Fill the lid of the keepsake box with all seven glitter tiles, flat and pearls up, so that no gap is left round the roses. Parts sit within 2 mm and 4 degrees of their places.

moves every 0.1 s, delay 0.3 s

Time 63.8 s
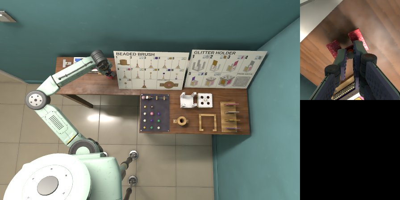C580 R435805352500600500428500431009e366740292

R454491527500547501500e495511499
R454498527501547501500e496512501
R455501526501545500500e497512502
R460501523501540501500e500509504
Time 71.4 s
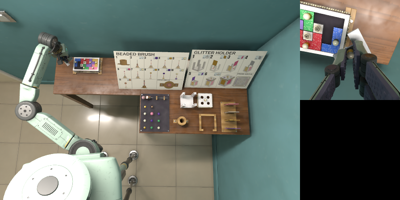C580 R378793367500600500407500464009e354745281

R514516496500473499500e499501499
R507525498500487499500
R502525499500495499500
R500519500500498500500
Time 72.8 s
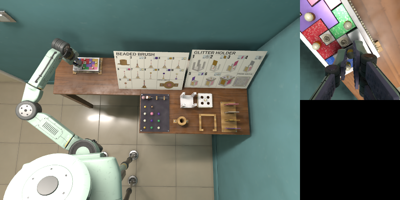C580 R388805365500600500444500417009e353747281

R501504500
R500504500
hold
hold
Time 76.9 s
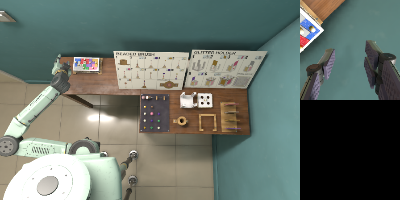C580 R377776357473563573428436528045e339741240

done
